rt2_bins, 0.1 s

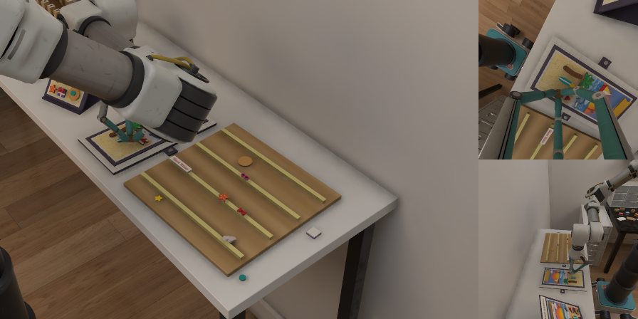R 400 131 41, 0 0 -100, 100 8 0, 11, tips 0 -10 198, 11 6 198, -11 6 199. Base. Camera -70 -912 925, 45 62 -65, 81 -59 0

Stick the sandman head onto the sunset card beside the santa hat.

0 128 128 126 128 128 128 255 128 128 128 128 128 128 128 128 128 128 128 128
